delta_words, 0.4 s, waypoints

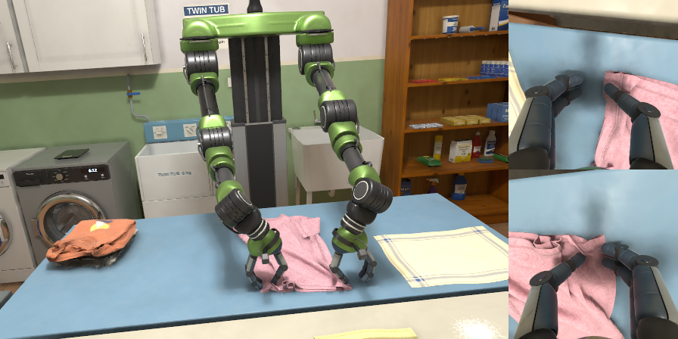R -1 590 841, 0 100 0, -100 0 -9, 22, tips 0 -20 145, 12 20 146, -12 19 146. L 234 586 832, 14 99 1, -99 14 -9, 30, tips 0 24 145, 12 -23 146, -12 -23 146. Base. Camera 1458, -2 31 95, 100 6 0

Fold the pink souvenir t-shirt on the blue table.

R right 8 down 4 away 2 tipaway 0 close 12t500507500i500493500m500494500 L down 1 tipaway 0 open 1t500501500i500500500m500500500 B500500500
